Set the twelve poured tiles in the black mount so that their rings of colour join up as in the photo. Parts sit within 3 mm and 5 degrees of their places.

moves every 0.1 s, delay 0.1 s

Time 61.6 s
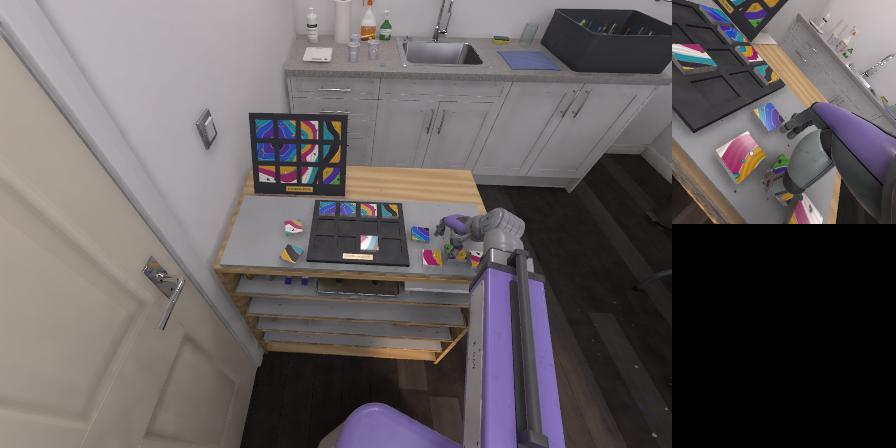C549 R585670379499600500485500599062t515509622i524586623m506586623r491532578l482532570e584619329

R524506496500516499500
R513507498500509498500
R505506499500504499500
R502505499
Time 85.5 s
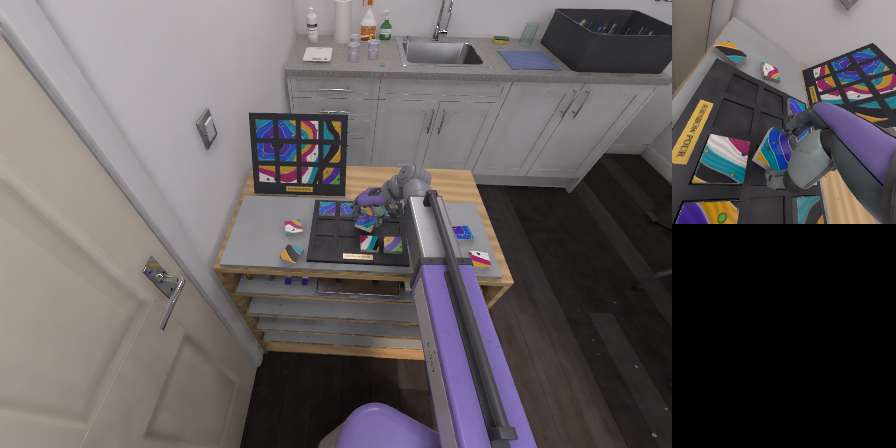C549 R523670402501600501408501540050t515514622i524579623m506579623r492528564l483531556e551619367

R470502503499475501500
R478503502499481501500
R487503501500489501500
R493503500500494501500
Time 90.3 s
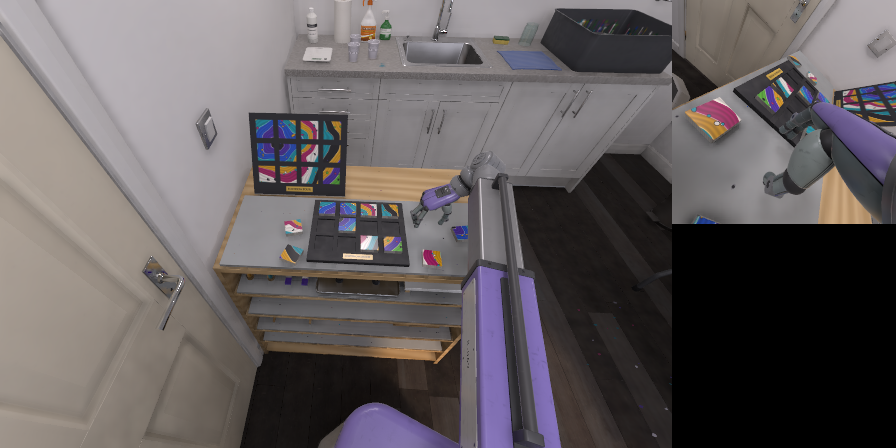C549 R578670399499600501400500495062t515509622i524586623m506587623r492531578l482532570e598619380

R555503494499497499500
R543505495
R528506497500498499500
R516506498
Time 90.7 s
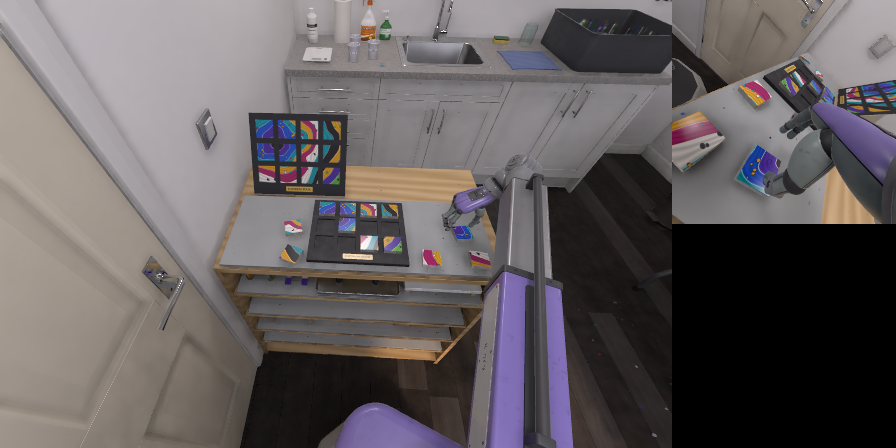C549 R600671397499600500400499491062t515509622i524586623m506587623r492531578l482532570e617620380

R507506499
R502504499
R500502499
hold
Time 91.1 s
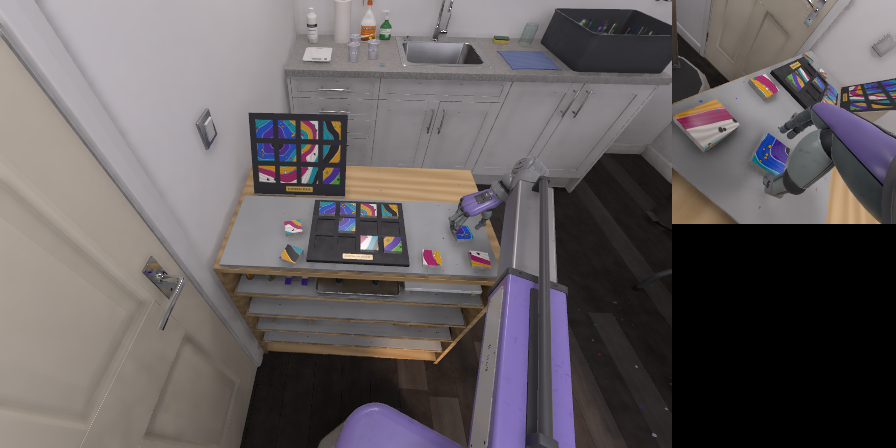C549 R604674397500600500400500491062t515509622i524586623m506587623r492531578l482532570e621623380

hold
hold
R500503499
R499508499
R499511499
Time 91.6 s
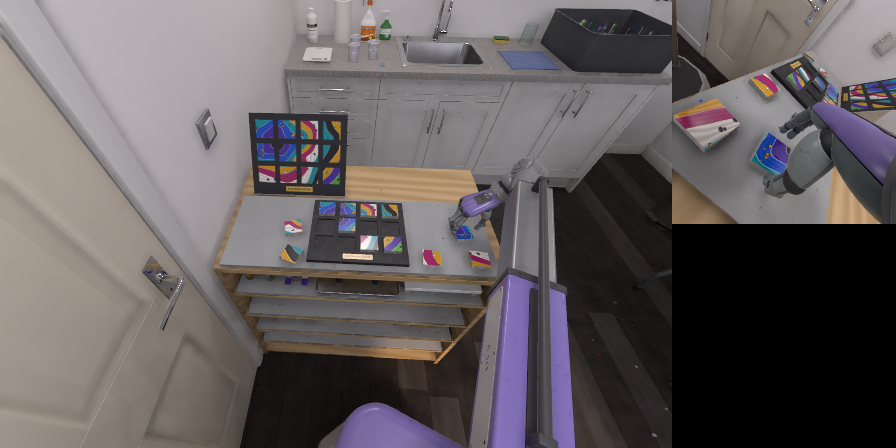C549 R604674397500600500400500491062t515509622i524586623m506587623r492531578l482532570e621623380

R499511499
R500507499
R500504499
hold
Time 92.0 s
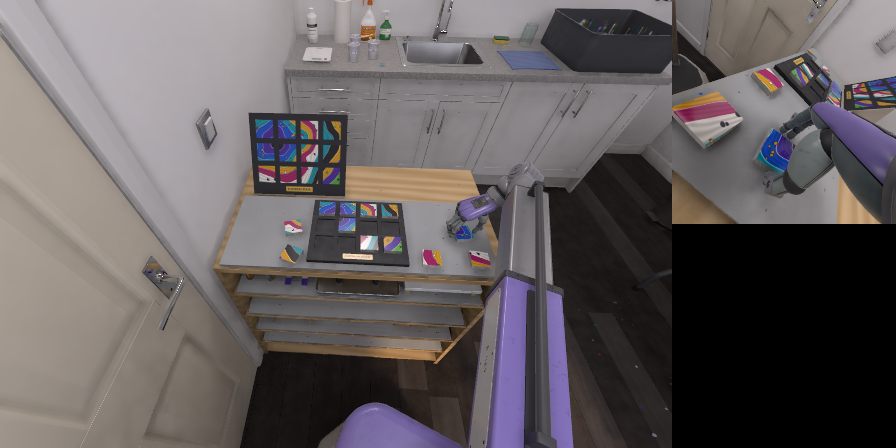C549 R604679397500600500400500491062t515509622i524586623m506587623r492531578l482532570e620627380

hold
hold
Ri500497500m500498500
Rt500504500i500494500m500495500
Ri500494500
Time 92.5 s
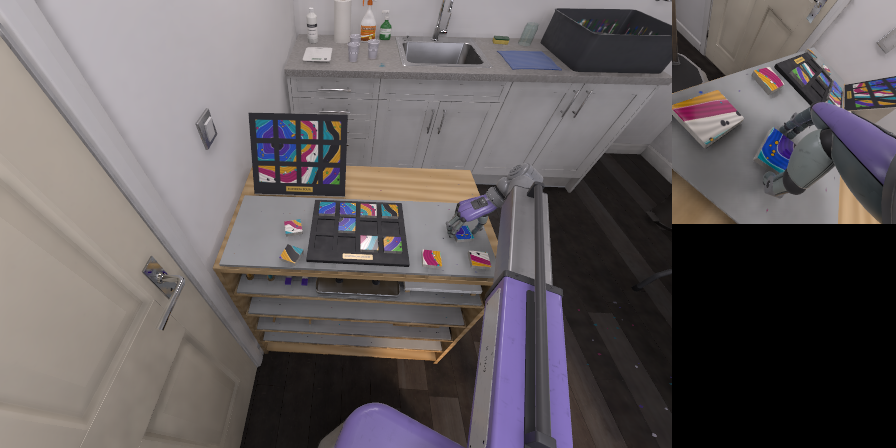C549 R604679397500600500400500491061t515509622i524585623m506586623r492531578l482532570e620627380

Ri500494500m500495500
Rt500503500i500495500m500495500
Rt500501500i500499500m500494500
Rt500498500m500494500
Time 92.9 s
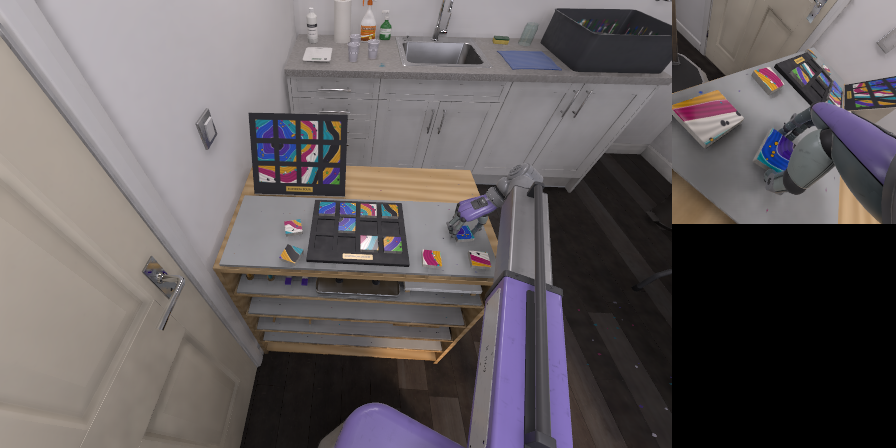C549 R604679397500600500400500491052t515512622i524579623m506580623r492531578l482532570e620627380

Rt500505500i500497500m500498499
Rt500512499i500494500m500496499r500499496l501499497
Rt501518497i499492499m500494498l502499496
R500498499m500493498r500499496
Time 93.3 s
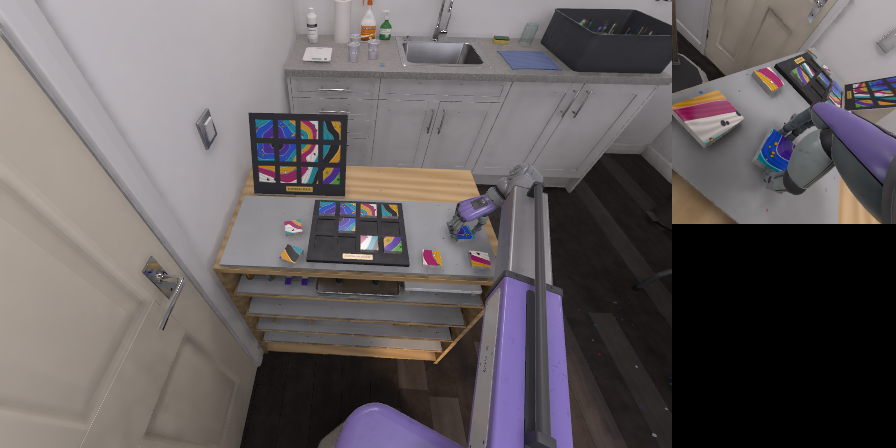C549 R604679397500600500400500491051t515512622i524578623m506579623r492531576l482532568e620627380

R500493499t501516497i499490499m500490498r500499496l502500496
R501486499r500499496l501499496
R501480499r500499496l501499496
R499478499r500499496l501499496
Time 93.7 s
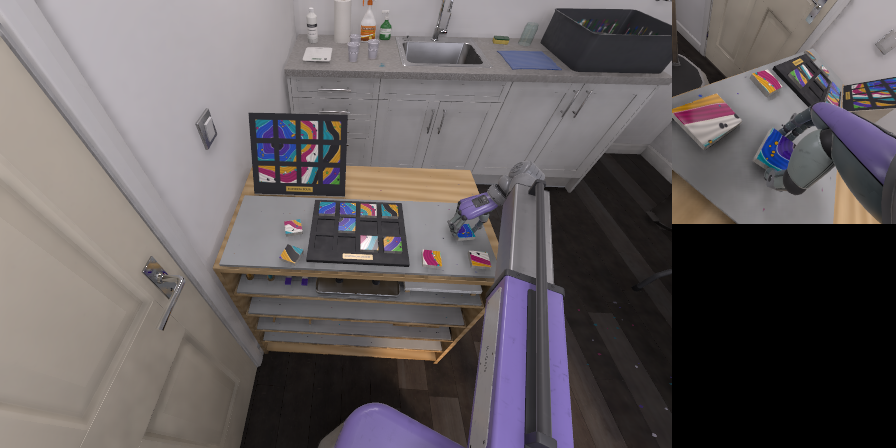C549 R604676397500600500400500491049t515514622i524579623m506579623r492530572l483531563e620626380

R492483499500503500500r500499496l501500497
R483488500500508500500r500499496l500500497
R465494501500516500500r500499496
R448496502500523500500
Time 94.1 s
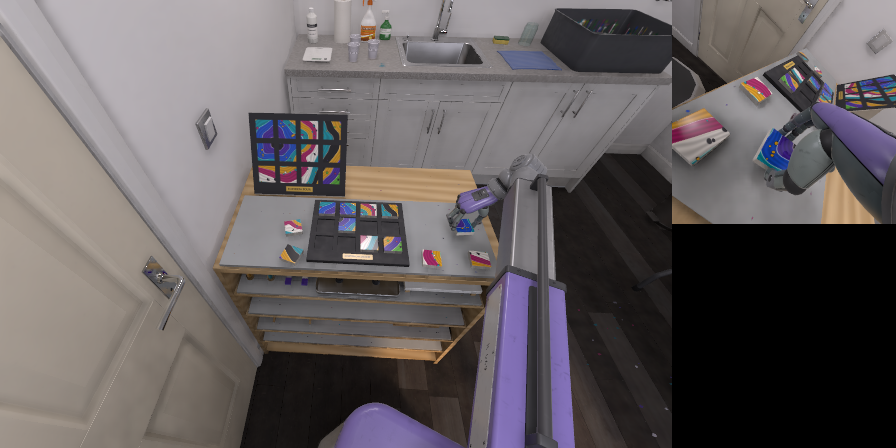C549 R600670397500600500400500498049t515514622i524578623m506579623r492528568l483530559e618620379

R436498503500528500500r500500497l500501499
R433499504501530500500
R432499504501531501500
R432499503501531501500r500501498
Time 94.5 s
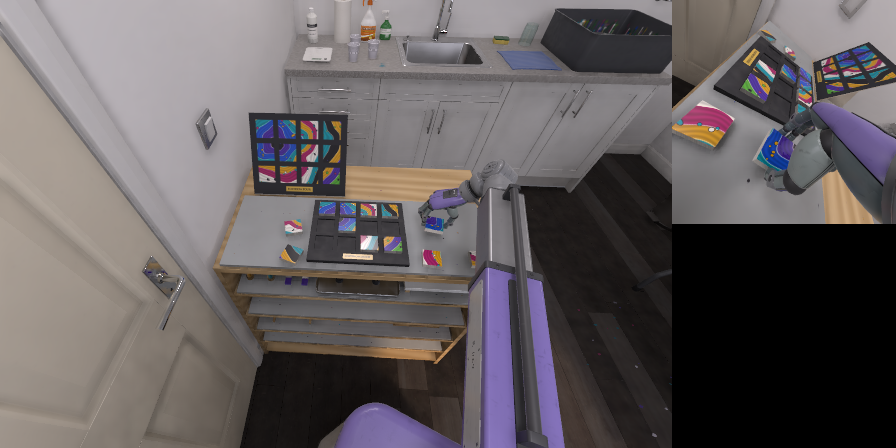C549 R576670399501600499406501534049t515514622i524578623m506579623r492528565l483531557e598619371

R433498503501530501500
R433499503501530501500
R434499503501530500500
R433499503501531500500
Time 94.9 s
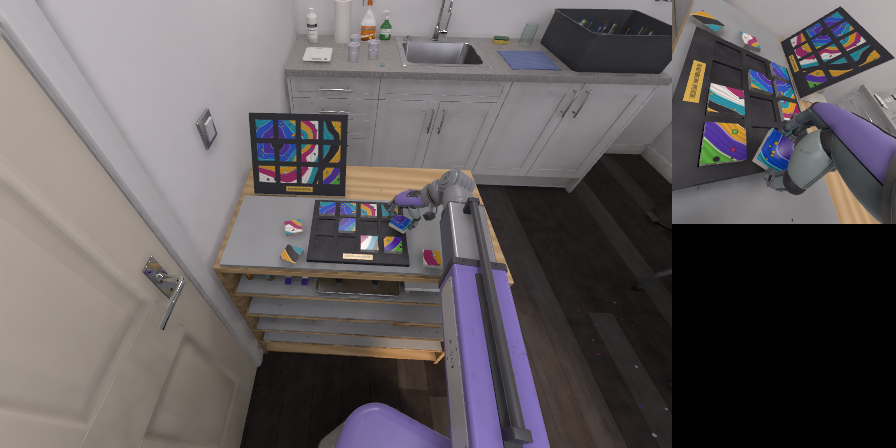C549 R550670401500600499427501568049t515514622i524578623m506579623r492529564l483531557e572619361

R433498504501530500500
R432498504501530500500
R432498504501530500500
R433499504502530500500
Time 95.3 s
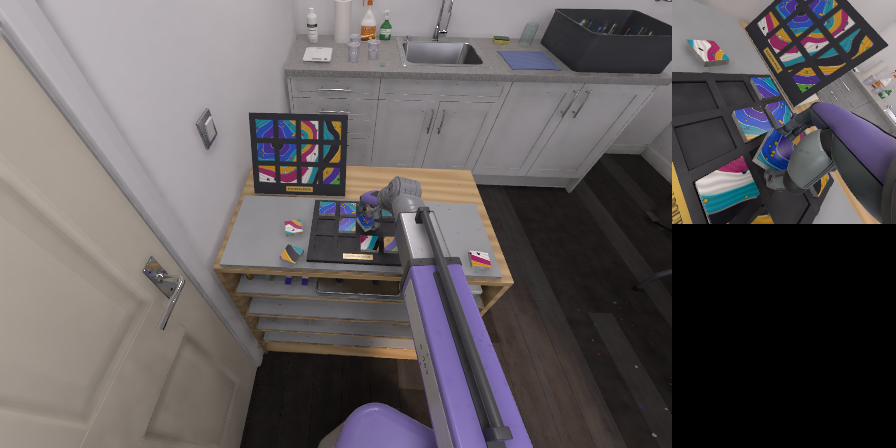C549 R524670403500600499460501592049t515514622i524578623m506579623r492529564l483531557e544619355

R438499504502528500500
R444500503501525500500
R455501502501520501500
R468503501501515501500
